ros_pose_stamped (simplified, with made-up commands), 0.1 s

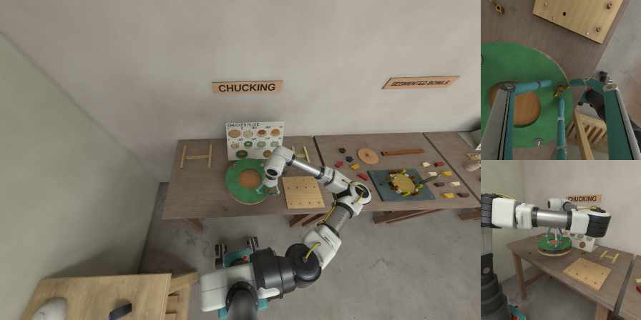R 402 -227 108, -1 0 -100, -96 30 1, 46, tips 0 -30 199, 25 15 199, -26 15 199. Base. Head -10 58. Camera 88 -21 1008, 52 -9 -85, -17 -98 0
pose: {position: {x: 0.4024, y: -0.2267, z: 0.1081}, orientation: {x: 0.594, y: -0.805, z: -0.001, w: 0.004}}
gripper: {position: 0.0463}
thumb: {thumb_x: 0.0000, thumb_y: -0.0298, thumb_z: 0.1992}
index: {index_x: 0.0249, index_y: 0.0148, index_z: 0.1990}
middle: {middle_x: -0.0258, middle_y: 0.0151, middle_z: 0.1993}
base: {forward: 0.0000, left: 0.0000, turn_left: 0.000}
head: {pan: -0.174, tilt: 1.012}

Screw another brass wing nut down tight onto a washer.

pose: {position: {x: 0.4018, y: -0.2264, z: 0.1081}, orientation: {x: 0.816, y: -0.578, z: -0.004, w: 0.001}}
gripper: {position: 0.0462}
index: {index_x: 0.0250, index_y: 0.0147, index_z: 0.1989}
middle: {middle_x: -0.0256, middle_y: 0.0151, middle_z: 0.1993}
base: {forward: -0.0001, left: 0.0001, turn_left: 0.000}
head: {pan: -0.173, tilt: 1.012}
